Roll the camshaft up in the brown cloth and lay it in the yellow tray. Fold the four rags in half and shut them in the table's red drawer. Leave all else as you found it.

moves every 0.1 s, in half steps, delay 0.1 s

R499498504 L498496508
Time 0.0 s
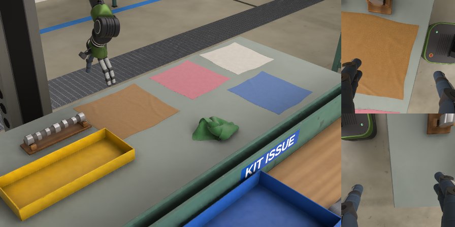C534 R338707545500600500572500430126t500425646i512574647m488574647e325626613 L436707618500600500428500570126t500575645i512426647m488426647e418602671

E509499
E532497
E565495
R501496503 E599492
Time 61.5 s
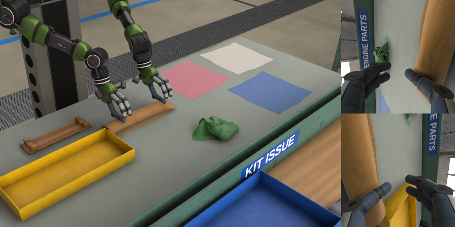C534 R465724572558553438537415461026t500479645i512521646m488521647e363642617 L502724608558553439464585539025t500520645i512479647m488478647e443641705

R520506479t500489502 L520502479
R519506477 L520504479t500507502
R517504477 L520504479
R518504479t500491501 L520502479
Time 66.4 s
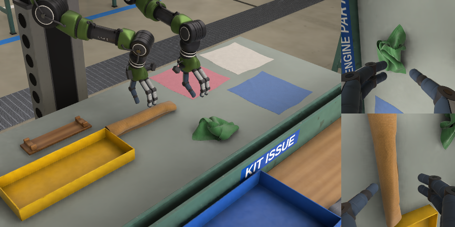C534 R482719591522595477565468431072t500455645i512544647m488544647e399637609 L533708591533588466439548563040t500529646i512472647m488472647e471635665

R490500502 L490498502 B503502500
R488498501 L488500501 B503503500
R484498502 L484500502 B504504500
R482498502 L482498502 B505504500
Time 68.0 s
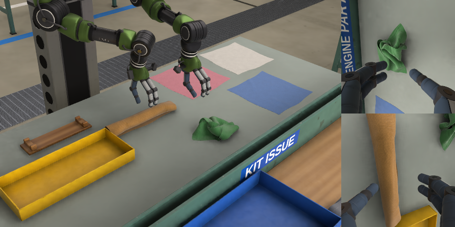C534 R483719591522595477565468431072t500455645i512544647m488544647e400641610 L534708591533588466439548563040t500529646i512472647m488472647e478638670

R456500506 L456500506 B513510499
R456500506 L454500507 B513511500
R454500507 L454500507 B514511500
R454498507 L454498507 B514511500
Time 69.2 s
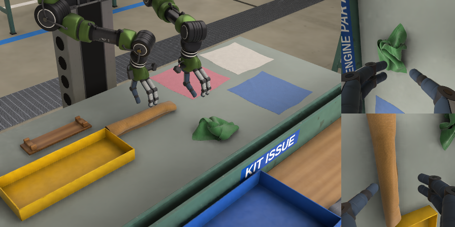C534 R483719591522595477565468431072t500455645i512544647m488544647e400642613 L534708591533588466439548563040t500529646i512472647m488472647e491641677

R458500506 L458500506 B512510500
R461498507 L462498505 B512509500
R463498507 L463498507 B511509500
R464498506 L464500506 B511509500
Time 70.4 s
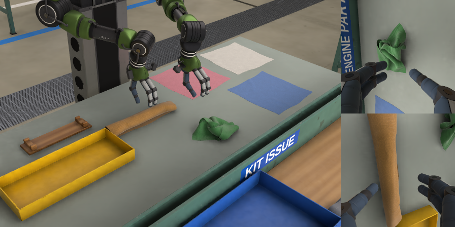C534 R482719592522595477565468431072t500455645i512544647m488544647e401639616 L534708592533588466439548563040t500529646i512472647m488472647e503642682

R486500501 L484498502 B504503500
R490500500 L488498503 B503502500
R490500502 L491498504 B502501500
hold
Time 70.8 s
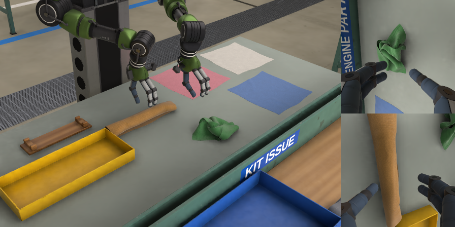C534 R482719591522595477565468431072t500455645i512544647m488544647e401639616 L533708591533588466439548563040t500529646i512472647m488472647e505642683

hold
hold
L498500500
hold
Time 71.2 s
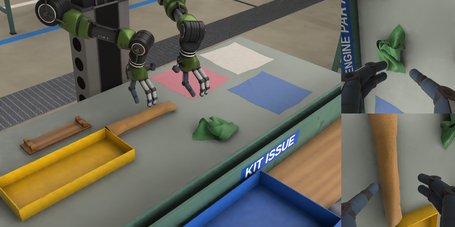C534 R482719591522595477565468431072t500455645i512544647m488544647e401638616 L533708592533588466439548563040t500529646i512472647m488472647e505642683

hold
hold
R497512503505500505500t500502500i500499500m500499500
R495524503511500510500t500508500i500494500m500494500
R495532503516500515500t500503500i500497500m500497500
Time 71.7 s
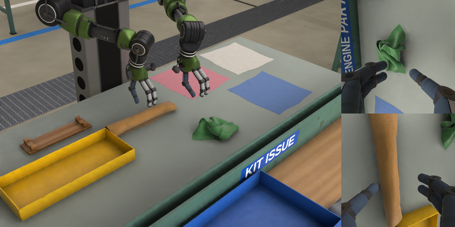C534 R482719591522595477565469431072t500455645i512544647m488544647e401639616 L533708591533588466439548563040t500529646i512472647m488472647e505642683

R496534501518502516500t500508500i500493500m500493500
R498534500518502516500t500498500i500501500m500501500
R498532500516502515500i500501500m500501500
R498530500513500513500
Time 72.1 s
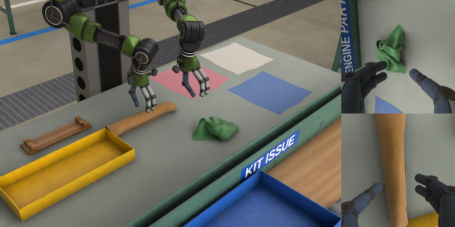C534 R481725592513598486567481428060t500461645i512539647m488539647e408640615 L533708591533588466439548563040t500529646i512472647m488472647e505642683

R498526500511500512500
R500526500510500508500
R500526502508500506500
R500524500508500506500
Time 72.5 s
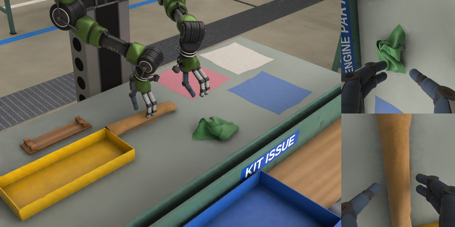C534 R481730592506600493568491427065t500458645i512540647m488540647e415641613 L533708591533588466439548563040t500529646i512472647m488472647e505642683

R500524500508500508500
R502522500508500508500
R500520500508500506500
hold
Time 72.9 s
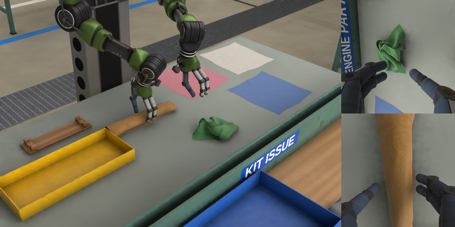C534 R481734592502600498568497427065t500458645i512540647m488540647e420642611 L533708591533588466439548563040t500529646i512472647m488472647e505642683

hold
hold
hold
Rt500505500i500495500m500495500
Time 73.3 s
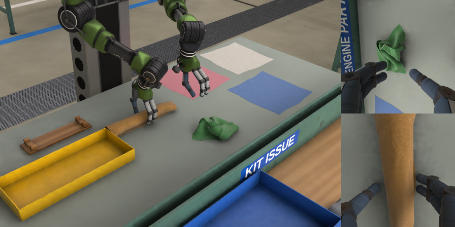C534 R481736592501600500568500427065t500458645i512540647m488540647e422642611 L533708591533588465439548563040t500529646i512472647m488472647e505642683

hold
Rt500505500i500495500m500495500
R500500502t500505500i500495500m500495500
Rt500505500i500495500m500495500
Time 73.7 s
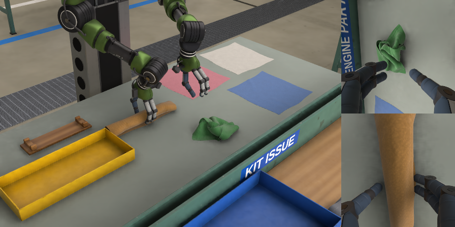C534 R481736592501600500568500427056t500463645i512536647m488536647e422642611 L533708591533588466439548563040t500529646i512472647m488472647e505642683

Rt500505500i500495500m500495500
Rt500505500i500495500m500495500
Rt500505500i500495500m500494500
Rt500505500i500495500m500494500
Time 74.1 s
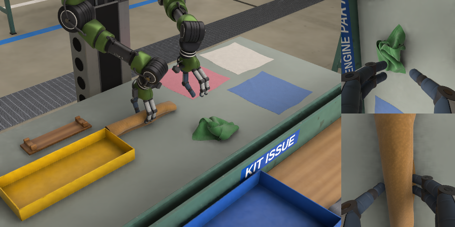C534 R481736592501600500568500427046t500468645i512531647m488531647e422642611 L533708591533588465439548563040t500529646i512472647m488472647e505642683

Rt500505500i500495500m500494500
Rt500505500i500495500m500494500
Rt500505500i500494500m500494500
Rt500505500i500494500m500494500
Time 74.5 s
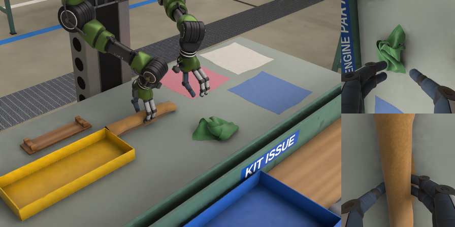C534 R481736592501600500568500427035t500473646i512526647m488524647e422642611 L533708591533588466439548563040t500529646i512472647m488472647e505642683

Rt500501500i500493499m500493499
Ri500497499m500492499
Ri500498499m500492499
Ri500498499m500497499
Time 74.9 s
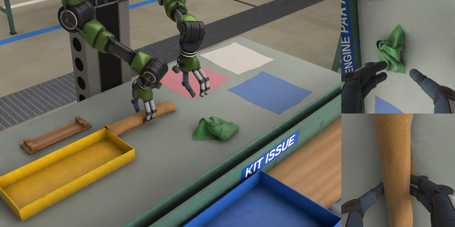C534 R481736592501600500568500427034t500472646i512524647m488523648e422642611 L533708591533588466439548563040t500529646i512472647m488472647e505642683

Rt500515495i500489496m500488495
Rt500527489i500479493m500478491
Rt500536483i500472489m500471487
hold
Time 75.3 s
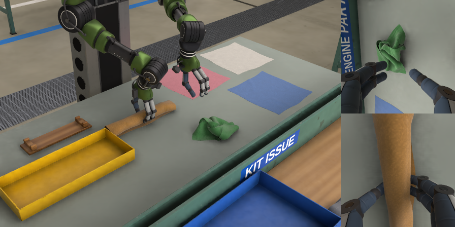C534 R481736592501600500568500427032t500474645i512524647m488522647e422642611 L533708591533588466439548563040t500529646i512472647m488472647e505642683

Rt500534484
hold
hold
hold
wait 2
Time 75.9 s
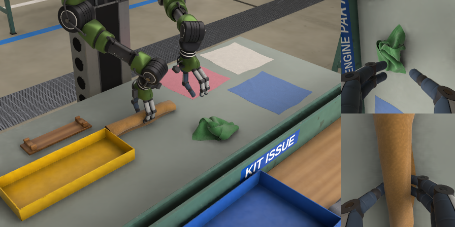C534 R481736592501600500568500427032t500474645i512524647m488522647e422642611 L533708591533588466439548563040t500529646i512472647m488472647e505642683

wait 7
R500494502
hold
hold
R499494502
hold
hold
hold
R500492502
R500490502
R500486502
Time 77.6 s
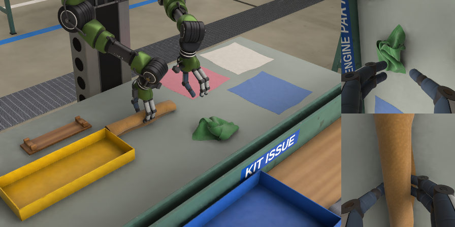C534 R481736592501600500568500427032t500474645i512524647m488522647e422642611 L533708591533588466439548563040t500529646i512472647m488472647e505642683

R498484500
R498480500498500500500
R498478500
R500476502496500499500
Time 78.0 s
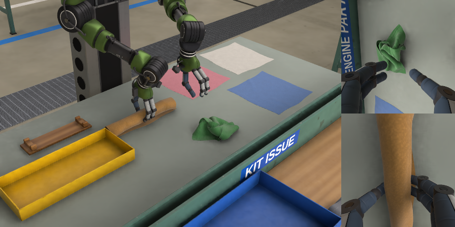C534 R481734592501600500568500427031t500474645i512523647m488522647e421642611 L533708591533588466439548563040t500529646i512472647m488472647e505642683

R500474502
R500464502
R500464500498498499500
R500470500
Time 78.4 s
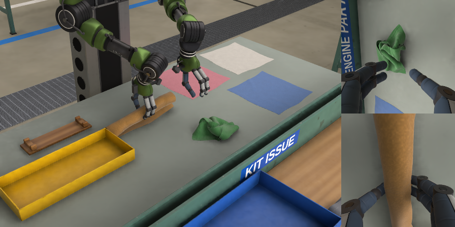C534 R481731592501600499568498427030t500475645i512522646m488522647e419642612 L533708591533588466439548563040t500529646i512472647m488472647e505642683

R500482500498500499500
hold
hold
Rt500532485
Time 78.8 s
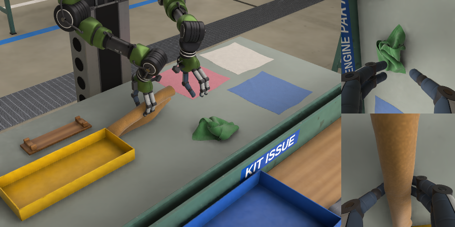C534 R481728591502600498568497427029t500475644i512521646m488522647e418642612 L533708591533588466439548563040t500529646i512472647m488472647e505642683

hold
hold
R499496502
R499498502
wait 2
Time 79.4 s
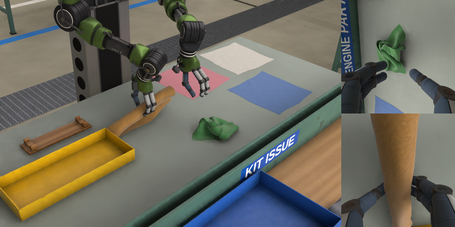C534 R481728591502600498568497427029t500475644i512521646m488522647e418642612 L533708591533588466439548563040t500529646i512472647m488472647e505642683

hold
hold
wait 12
R499502502
R499512502500500502500
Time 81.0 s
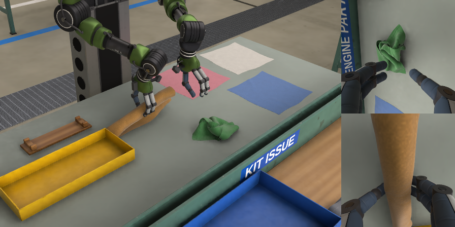C534 R481729591502600498568497427029t500475644i512521646m488522647e418642612 L533708591533588466439548563040t500529646i512472647m488472647e505642683

R499518502
R499518502502500501500
R499514502
R499512502502500501500
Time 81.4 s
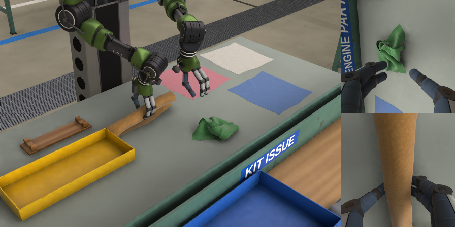C534 R481732592501600498568498427029t500476644i512521646m488522647e420642612 L533708591533588466439548563040t500529646i512472647m488472647e505642683

R499508502
R499506502
R499506502
R499506502
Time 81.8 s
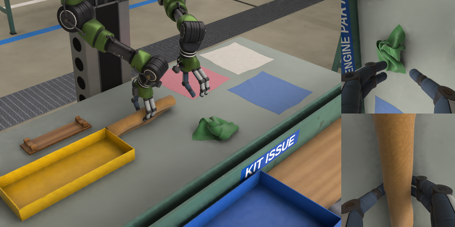C534 R481734592500600499568499427028t500476644i512521646m488522647e421642611 L533708591533588466439548563040t500529646i512472647m488472647e505642683

hold
R499500502502500500500
hold
hold
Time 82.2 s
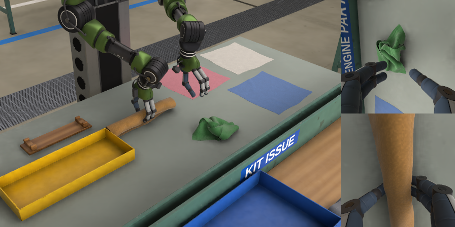C534 R481736592500600499568499427028t500476644i512521646m488521647e422642611 L533708591533588466439548563040t500529646i512472647m488472647e505642683

hold
R500500502500500500500t500531486i500475490m500472489
Rt500522492i500484494m500482493
R498502500t500502499i500502499m500501498
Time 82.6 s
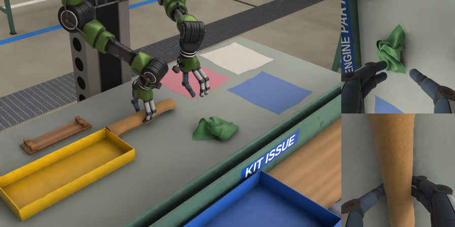C534 R481736592500600500568500427028t500476644i512521646m488521647e422642611 L533708591533588466439548563040t500529646i512472647m488472647e505642683

Rt500488501i500514500m500514500
R498498500t500485501i500516500m500516500
Rt500485501i500515500m500514500
Rt500494500i500507500m500506500
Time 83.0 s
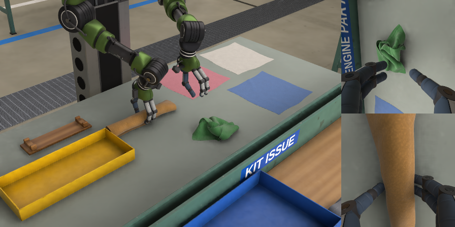C534 R481736592500600500568500427052t500464645i512534646m488534647e422642610 L533708591533588465439548563040t500529646i512472647m488472647e505642683

Rt500499500i500501500
R498500499
R493500497t500501500
R490498494
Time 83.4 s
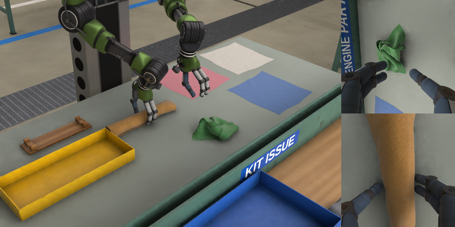C534 R481737592500600500568500427059t500461645i512537646m488538646e422642610 L533708591533588466439548563040t500529646i512472647m488472647e505642683

R488498493
R490498492
R490500494
hold
